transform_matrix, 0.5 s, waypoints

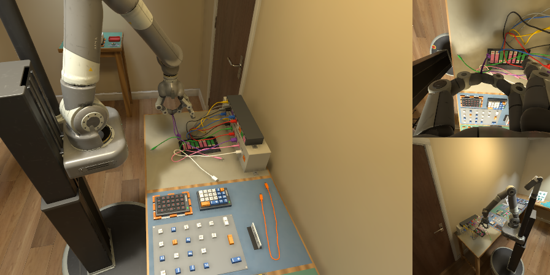R 397 159 1017, 0 -1 -100, 99 -17 0, 0, tips 0 -10 159, 30 95 177, 0 7 162, -30 94 176. Base. Camera 150 -727 1716, 33 66 -68, 92 -39 7
matrix: 0.169 0.986 0.001 0.397 0.986 -0.169 -0.005 0.159 -0.005 0.001 -1.000 1.017; gripper: 0.000; thumb: 0.000 -0.010 0.159; index: 0.030 0.095 0.177; middle: 0.000 0.007 0.162; ring: -0.030 0.094 0.176
base: 0.000 0.000 0.000

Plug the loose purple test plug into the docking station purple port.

matrix: -0.392 0.920 -0.002 0.396 0.920 0.392 0.000 0.231 0.001 -0.002 -1.000 0.988; thumb: 0.000 0.011 0.142; index: 0.030 0.095 0.176; middle: 0.000 -0.028 0.132
